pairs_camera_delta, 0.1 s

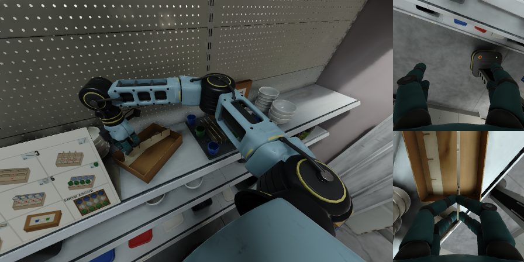R -248 64 488, 0 72 70, 87 34 -35, 0, tips 18 -8 130, 19 2 128, -19 6 130, -19 -8 131. L -521 415 169, 0 73 69, 74 -46 49, 112, tips 19 66 131, 19 -66 131, -19 -66 131, -19 66 131. Base. Head -42 43. Camera 542, 0 -73 -69

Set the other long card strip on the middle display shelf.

R: position x=-1 y=-1 z=-2 rotation rx=+6.3 ry=+2.5 rz=-2.6 thumb thumb_x=+0 thumb_y=+9 thumb_z=-5 index index_x=+0 index_y=-9 index_z=-4 middle middle_x=+0 middle_y=-13 middle_z=-7 ring ring_x=+0 ring_y=+17 ring_z=-9 | L: position x=+0 y=+0 z=+0 rotation rx=+0.0 ry=+0.1 rz=-0.1 | base forward=+0 left=+0 turn_left=+0.0
